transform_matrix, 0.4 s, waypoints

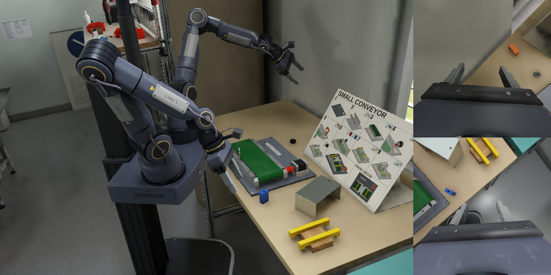R 340 -271 174, 41 -10 -91, -10 -99 6, 66. L 558 445 260, 68 14 -72, -25 -88 -41, 82. Base. Camera 476 -1103 789, -22 85 -47, 98 19 -11
right matrix: 0.905 -0.099 0.413 0.340 -0.065 -0.993 -0.096 -0.271 0.420 0.060 -0.905 0.174; gripper: 0.066
left matrix: 0.689 -0.253 0.679 0.558 -0.457 -0.879 0.137 0.445 0.562 -0.405 -0.721 0.260; gripper: 0.082
base: 0.000 0.000 0.000

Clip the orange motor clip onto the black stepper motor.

right matrix: 0.905 -0.100 0.413 0.340 -0.066 -0.993 -0.096 -0.271 0.420 0.059 -0.906 0.174
left matrix: 0.657 -0.627 0.419 0.582 -0.626 -0.763 -0.161 0.384 0.420 -0.157 -0.894 0.167
base: 0.000 0.000 -0.001
